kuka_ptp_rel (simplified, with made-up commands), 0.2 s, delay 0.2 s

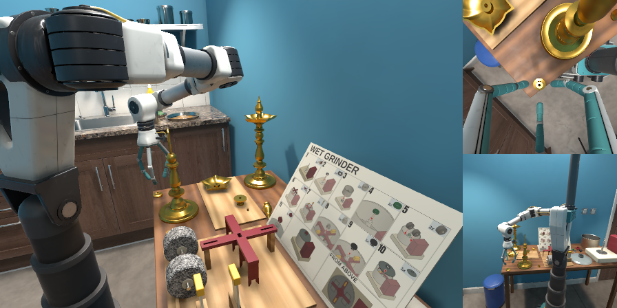R joints 86 15 -108 93 -96 72 110, 439 55 87, 1 -2 -100, -86 51 -2, 56, tips 0 -34 199, 30 17 199, -29 17 200. Torso joints 406. Base. Camera -297 -559 509, 87 34 -35, 34 -94 -5

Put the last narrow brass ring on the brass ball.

PTP_REL {A1 -0.12, A2 -0.12, A3 -0.05, A4 -0.16, A5 -0.07, A6 -0.08, A7 0.00}
GRIP(55.9)
